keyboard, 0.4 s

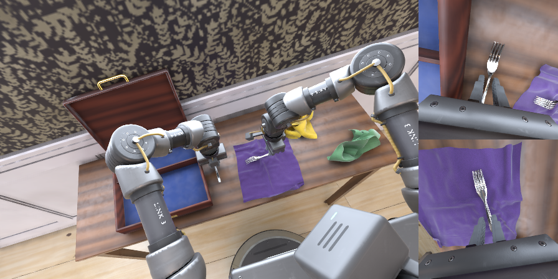R 121 840 411, -1 100 0, -29 0 96, 15. L -105 866 375, 1 100 0, 97 -1 25, 19. Base. Camera 883, -13 86 49, 99 15 0

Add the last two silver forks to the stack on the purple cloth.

R> a4 f3 s1 L> f2
